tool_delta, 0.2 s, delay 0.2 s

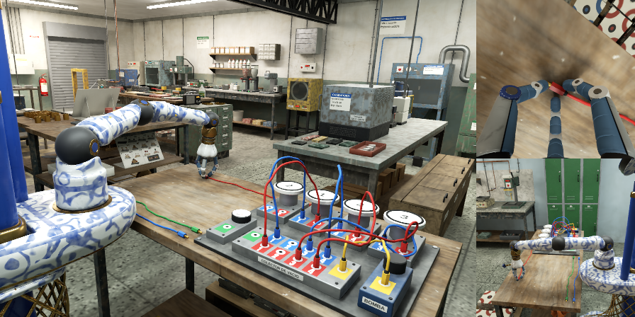R -138 481 1478, -10 99 7, 80 12 -59, 28, tips 0 -22 146, 19 11 146, -19 11 147. Base. Camera 1363, 1 26 96, 100 -3 0

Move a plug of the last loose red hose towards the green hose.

R500502508500500500501t500499501i500500500m500500500 B500500500
